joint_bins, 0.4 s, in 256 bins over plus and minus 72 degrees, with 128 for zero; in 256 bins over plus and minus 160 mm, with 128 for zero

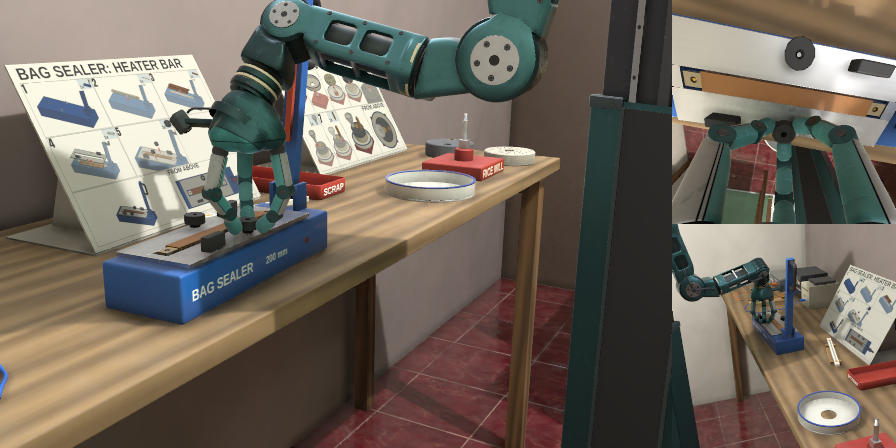R joints 49 7 97 35 -85 118, 368 -236 84, 0 -1 -100, -96 -27 0, 22, tips 0 -21 152, 17 10 152, -15 9 152. Torso joints 807. Base. Camera 676 641 326, -42 -87 -26, -90 44 0

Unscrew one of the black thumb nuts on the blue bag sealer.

128 143 107 133 87 69 12 128 126 128 130 129 129 126 129 129 128 128 128 128
